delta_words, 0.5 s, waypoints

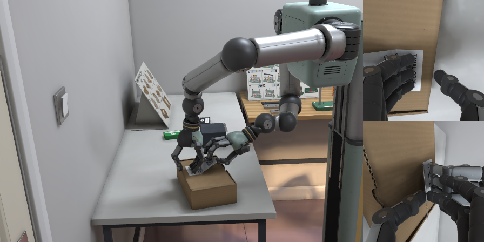R 78 691 1452, -85 50 -18, -49 -87 -10, 0, tips 0 -4 143, 23 31 146, 0 11 144, -23 31 147. L -18 703 1429, -14 99 -3, -97 -14 -21, 28, tips 0 25 145, 23 -21 146, 0 -22 146, -23 -21 146. Base. Camera 1598, -2 34 94, 100 6 0

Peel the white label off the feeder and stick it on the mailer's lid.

R up 5 tipaway 0 open 8t500491500i500506500m500507501r500506500 L right 3 down 7 near 1 tipaway 0 open 8t500500500i500492502m500492502r500491502 B500500500
